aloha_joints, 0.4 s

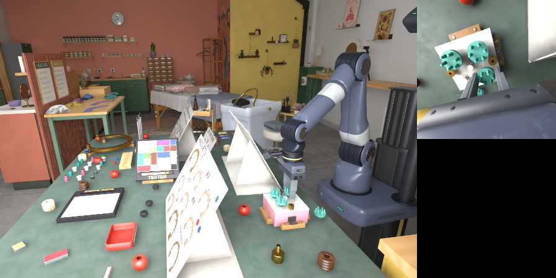R joints -19 24 95 0 61 24, 439 128 78, 0 0 -100, -10 -100 0, 38. Torso joints 411. Base. Camera 889 854 547, -21 -93 -31, -97 23 -3
[-0.325, 0.418, 1.661, 0.001, 1.063, 0.420, 0.34, 0.411, 0.000, 0.000, 0.000]

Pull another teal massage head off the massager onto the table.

[-0.324, 0.403, 1.650, 0.001, 1.089, 0.420, 0.01, 0.411, 0.000, 0.000, 0.000]
